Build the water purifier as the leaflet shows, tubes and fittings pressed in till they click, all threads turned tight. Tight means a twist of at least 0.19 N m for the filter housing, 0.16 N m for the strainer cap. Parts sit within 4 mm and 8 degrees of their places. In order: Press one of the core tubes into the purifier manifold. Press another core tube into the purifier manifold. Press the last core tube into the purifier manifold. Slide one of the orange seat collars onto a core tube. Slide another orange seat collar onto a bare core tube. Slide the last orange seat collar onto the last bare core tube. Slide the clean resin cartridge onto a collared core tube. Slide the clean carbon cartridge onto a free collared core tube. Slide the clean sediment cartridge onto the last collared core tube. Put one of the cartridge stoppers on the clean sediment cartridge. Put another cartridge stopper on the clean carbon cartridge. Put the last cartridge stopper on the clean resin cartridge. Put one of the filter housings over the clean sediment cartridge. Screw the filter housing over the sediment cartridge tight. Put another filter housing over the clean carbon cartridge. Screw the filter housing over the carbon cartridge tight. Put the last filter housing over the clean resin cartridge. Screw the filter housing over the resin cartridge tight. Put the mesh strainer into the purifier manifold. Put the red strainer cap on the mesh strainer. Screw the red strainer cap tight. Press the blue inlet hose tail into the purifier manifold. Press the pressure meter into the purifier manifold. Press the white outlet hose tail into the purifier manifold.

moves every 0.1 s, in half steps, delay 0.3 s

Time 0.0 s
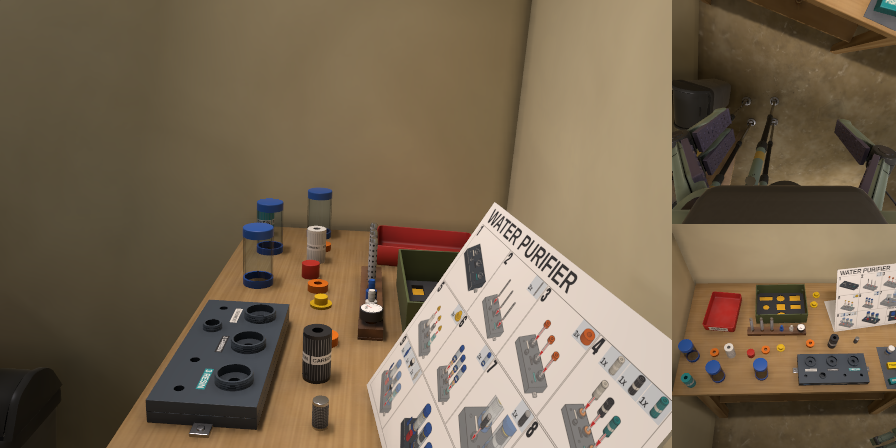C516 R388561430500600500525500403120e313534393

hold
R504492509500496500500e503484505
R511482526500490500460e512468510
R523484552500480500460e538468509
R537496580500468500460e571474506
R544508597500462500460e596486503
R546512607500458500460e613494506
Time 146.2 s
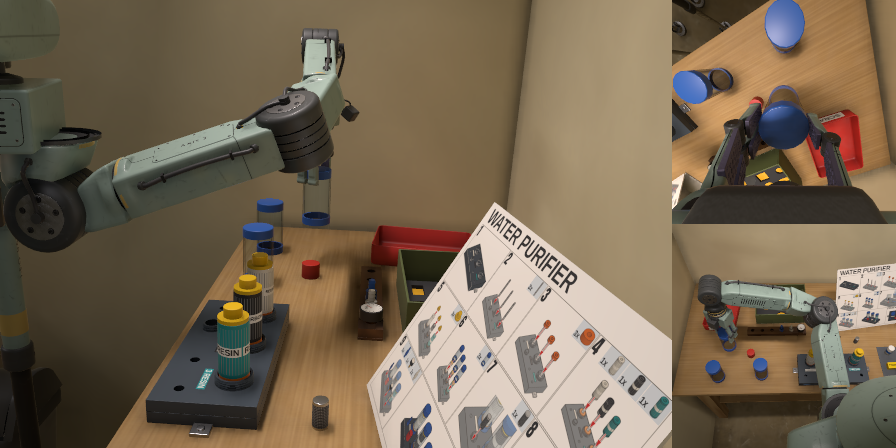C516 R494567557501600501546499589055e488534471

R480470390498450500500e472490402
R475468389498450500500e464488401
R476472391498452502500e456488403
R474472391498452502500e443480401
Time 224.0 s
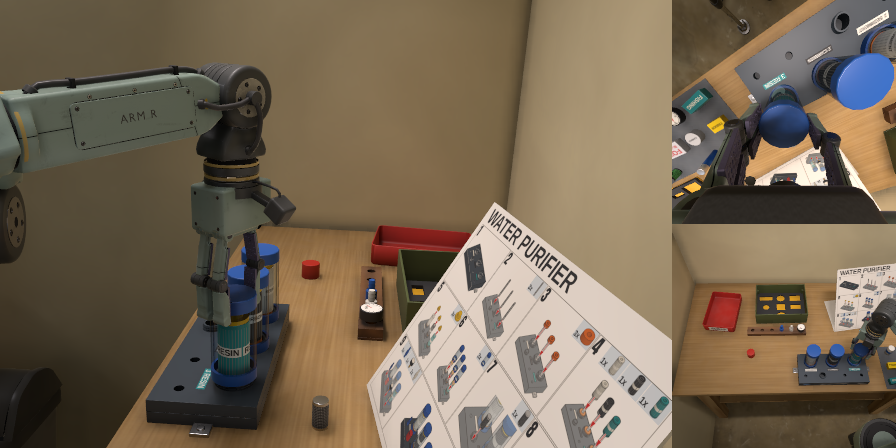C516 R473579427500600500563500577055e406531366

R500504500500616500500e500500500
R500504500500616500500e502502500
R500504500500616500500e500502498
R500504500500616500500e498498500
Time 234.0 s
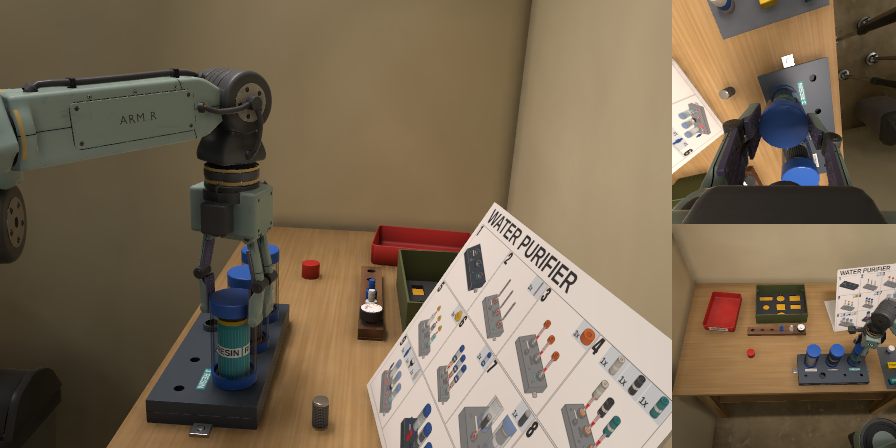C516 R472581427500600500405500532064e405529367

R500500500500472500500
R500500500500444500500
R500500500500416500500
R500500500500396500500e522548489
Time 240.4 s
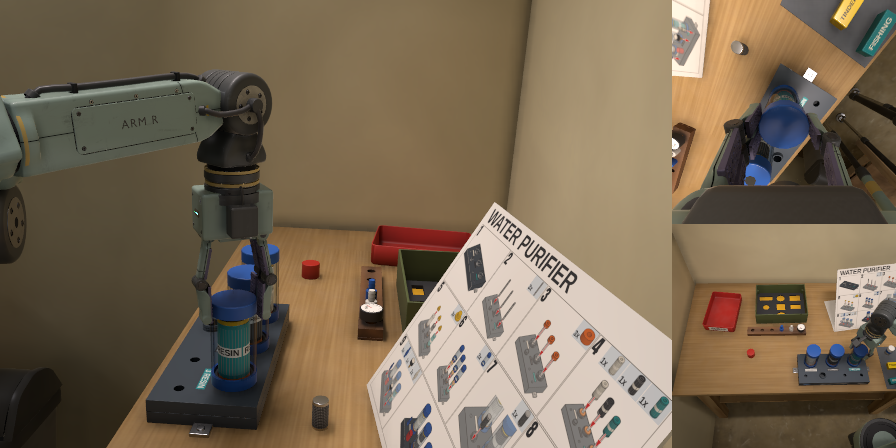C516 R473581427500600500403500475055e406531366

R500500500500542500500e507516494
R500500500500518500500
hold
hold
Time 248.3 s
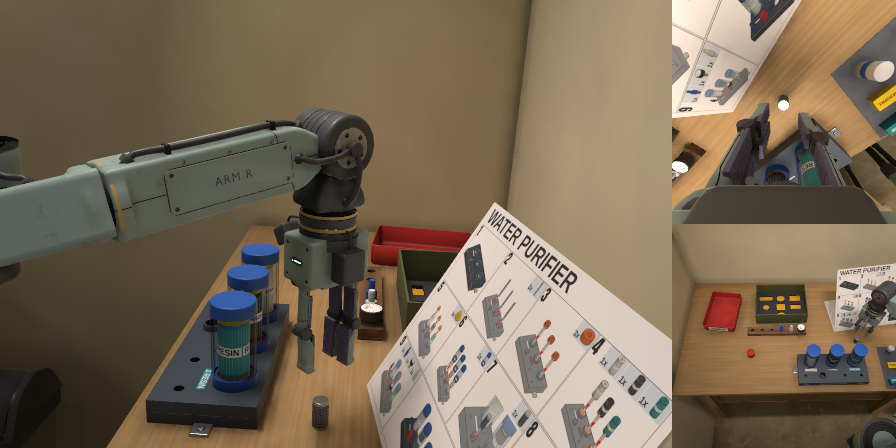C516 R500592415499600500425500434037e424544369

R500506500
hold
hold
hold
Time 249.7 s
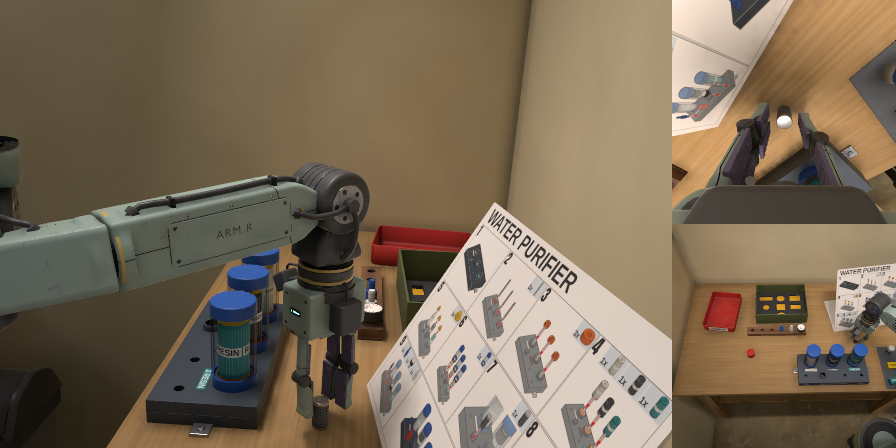C516 R500605415500600500425500434037e424552367

hold
hold
hold
hold
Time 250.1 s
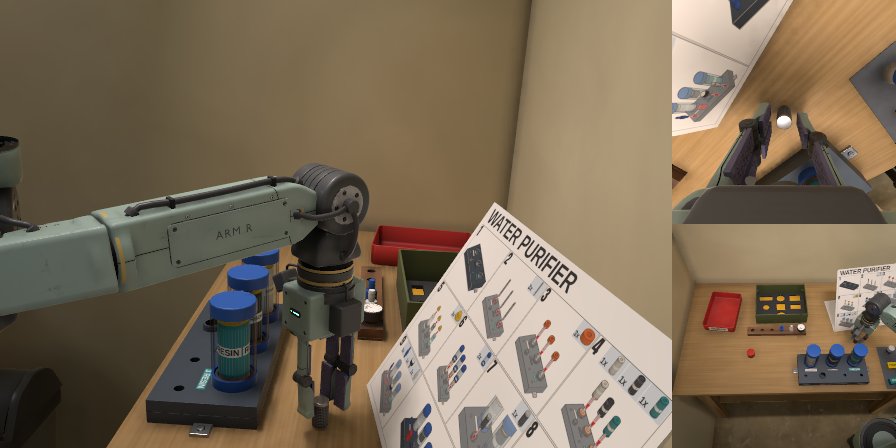C516 R500605415500600500425500434029e424552367

hold
hold
R500500500500500500492
hold
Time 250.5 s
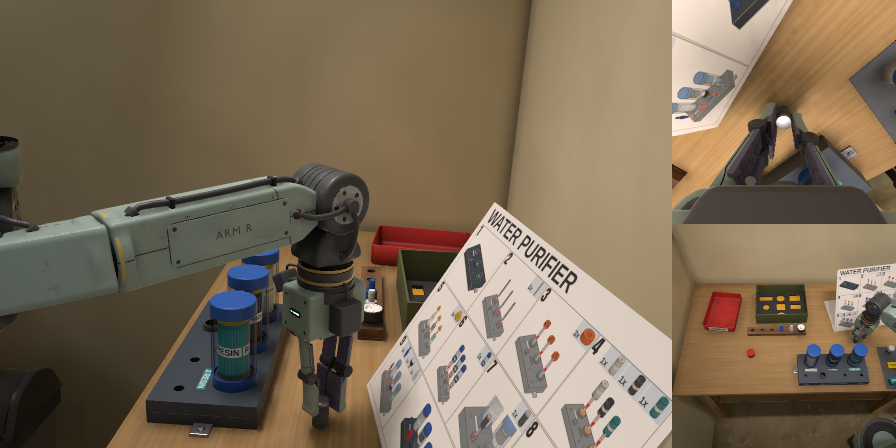C516 R500605415500600500425500434018e424552367

hold
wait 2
R500478500e498482502
R500454500e499466506
R500422500
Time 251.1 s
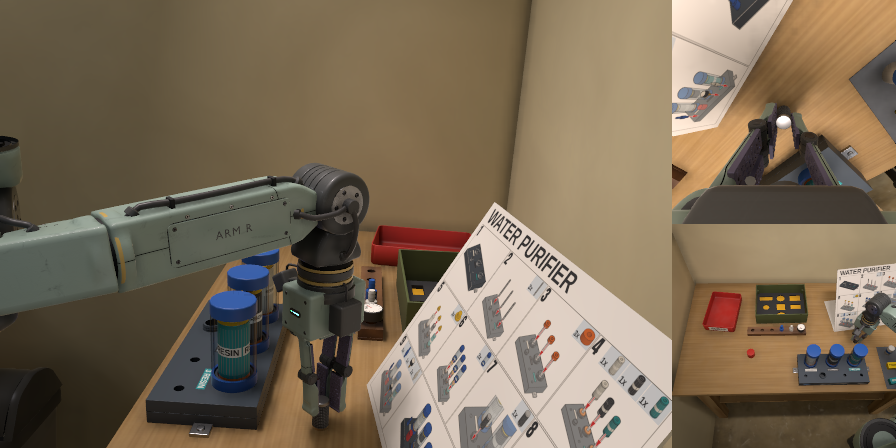C516 R500605415500600500425500434017e424552367

R496404503500498500500
R494392509500494500500
R487390517500488500500e502446518
R475396529500480500500e500446518
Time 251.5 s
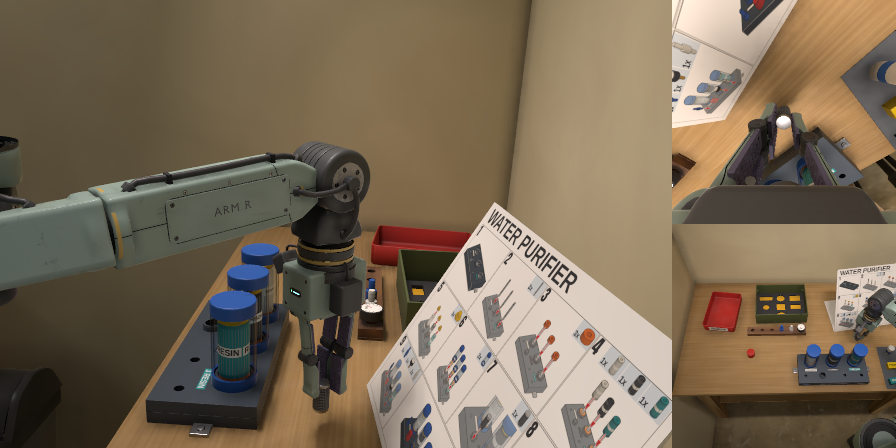C516 R500596415500600500425500434017e424546368

R463404540498472502500e499454516
R455424550498466502500e501466514
R452444555500462502500e502478510
R448462557500460502500e504488507
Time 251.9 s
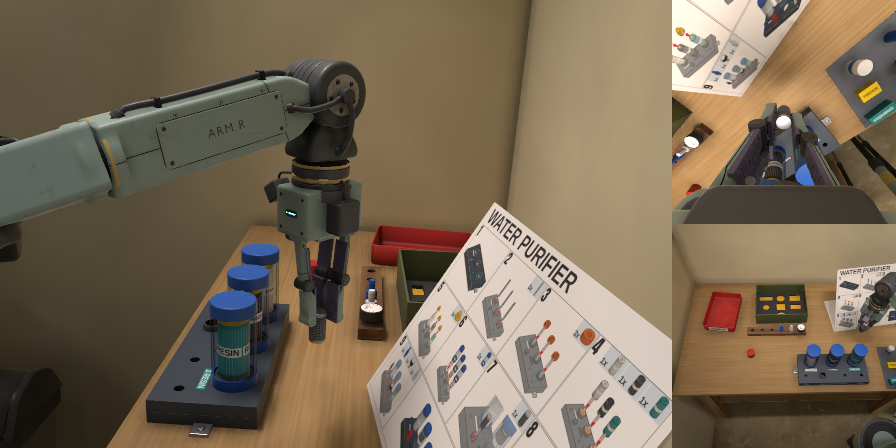C516 R498574418501600500431501428017e424536371

R449474559500460502500e506492507
R449486559500462500500
R450492557500462500500
R448498557502460502500
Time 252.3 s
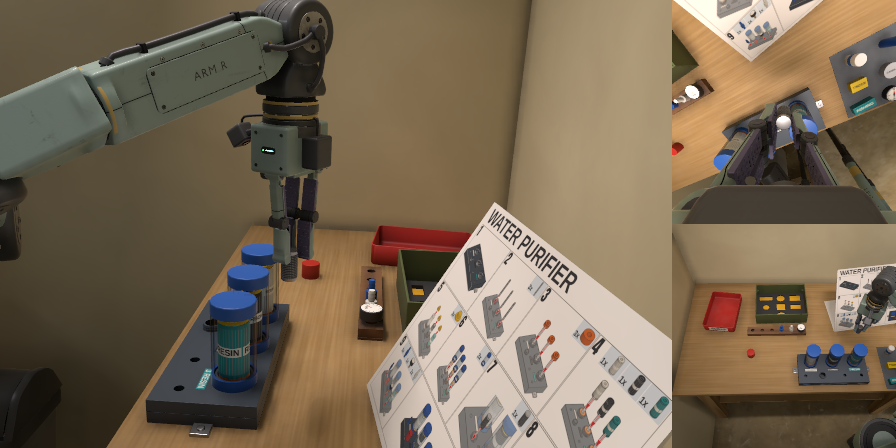C516 R488561429500600500452500412017e424530373

R450500557502460502500
R451500559500460502500
R449500559500460502500e522496516
R449508559500460502500
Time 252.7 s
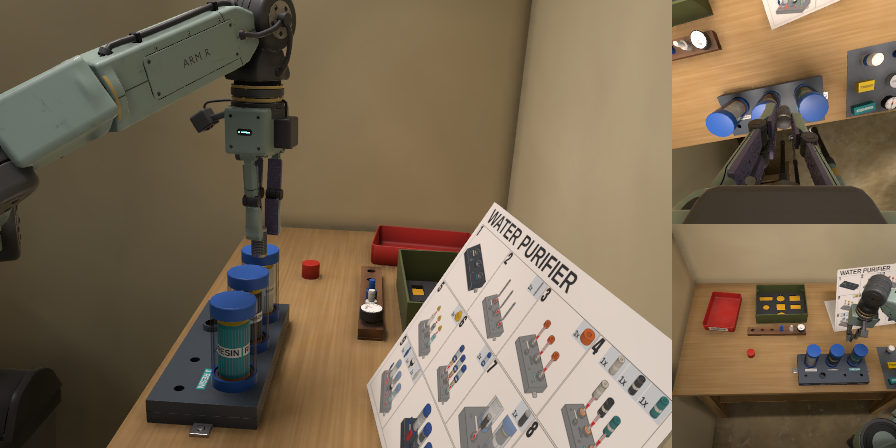C516 R477559441501600500478500403017e426531375

R450520557500462500500
R453546552500464500500
R461572547500468502500
R473594530502480502500e522544498
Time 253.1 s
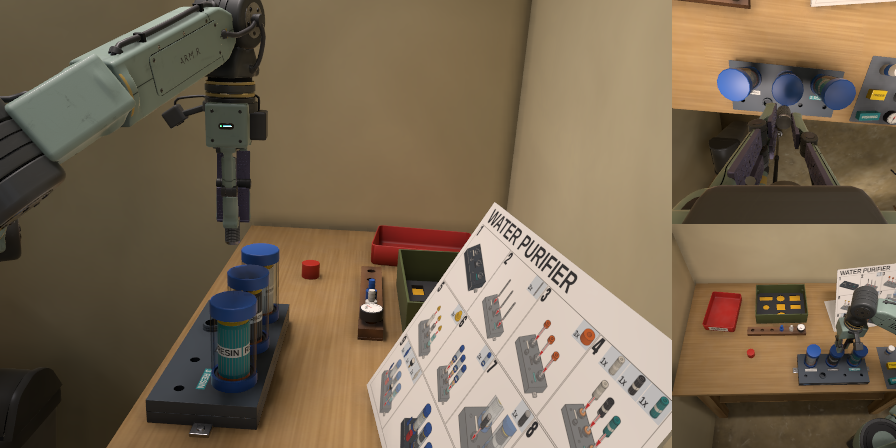C516 R467559454500600500506500400017e430531378

R488600513502490502500e507546486
R496588503e503546485
R498572500e502538489
R500548500
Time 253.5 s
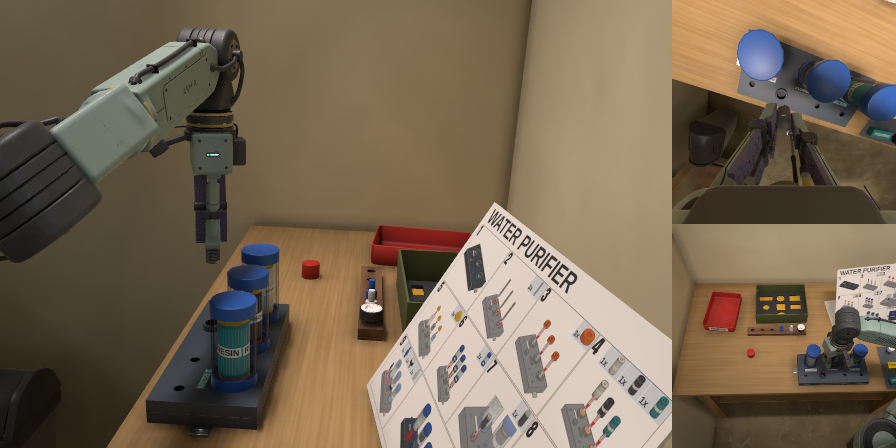C516 R459573463500600499527499404017e436537379

R500532500
R500518500
R500512500
hold
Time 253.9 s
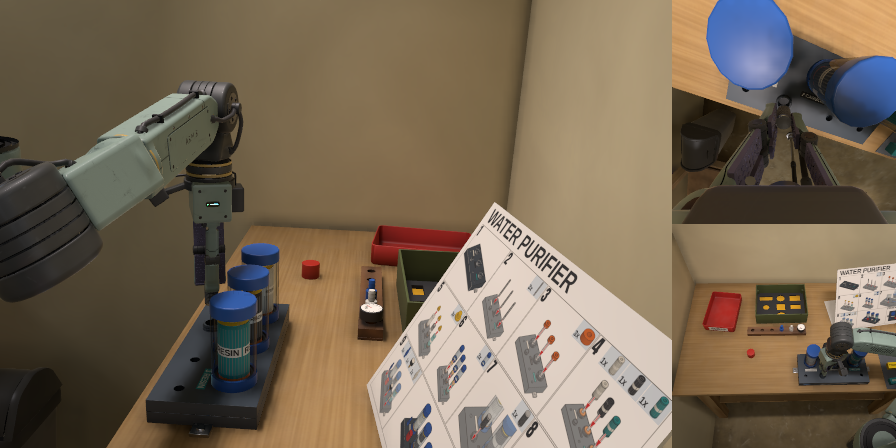C516 R459588463500600500529500404017e437544377

hold
hold
hold
hold
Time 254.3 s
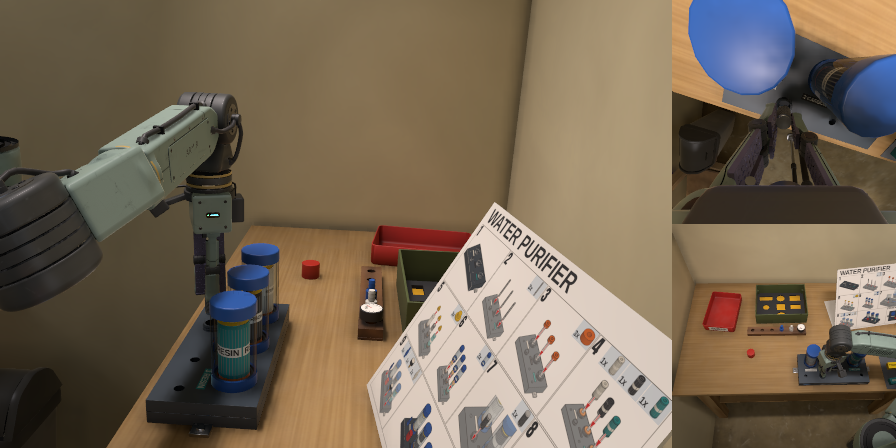C516 R459591463500600500529500404017e437546377

R500510500500500498500
R500520500502500498500
R498524500
R500520500
R500518500
R500518500
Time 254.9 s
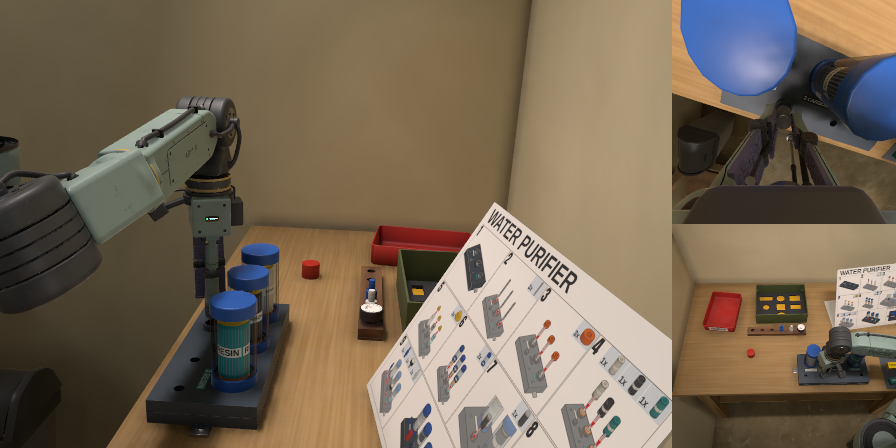C516 R459593463501600501529500404017e437547376

R500518500
R500518500
R500518500
R500516500
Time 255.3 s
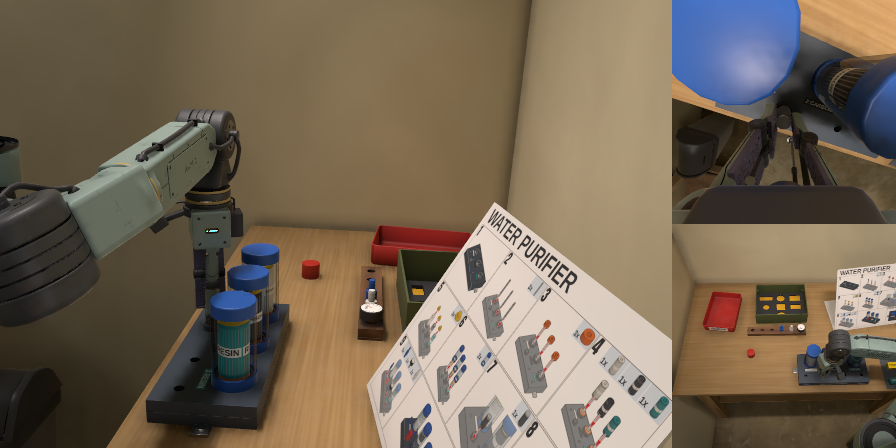C516 R458597463501600501529501404017e437550376

hold
hold
R500500500
hold
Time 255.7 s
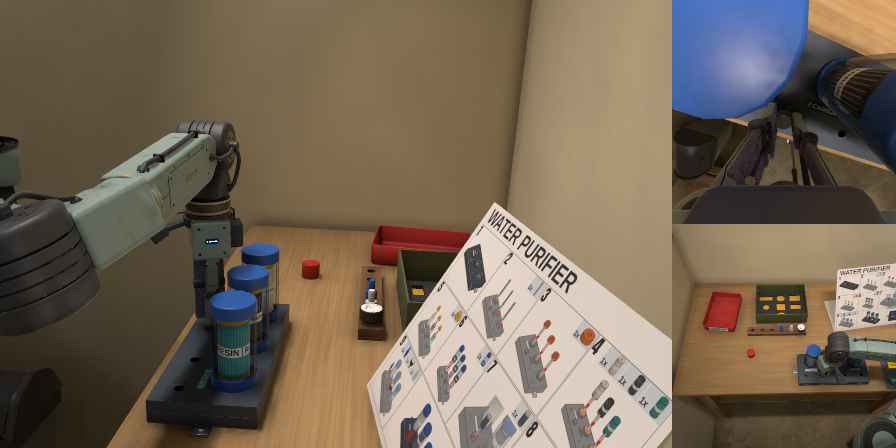C516 R458601463501600501529501404017e437551376

hold
R500500500500500500514
hold
hold
hold
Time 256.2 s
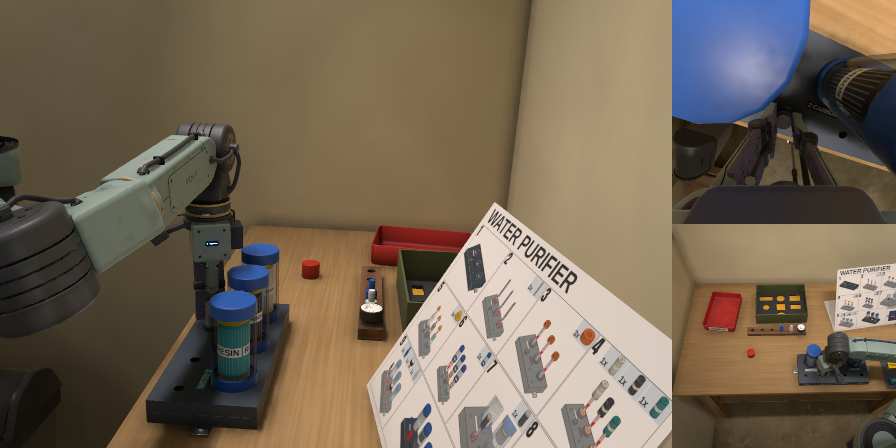C516 R459601463501600501529501404018e437551375

hold
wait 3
R498478502500498500500
R495456507500494500500
R484448532500472500500e524468526
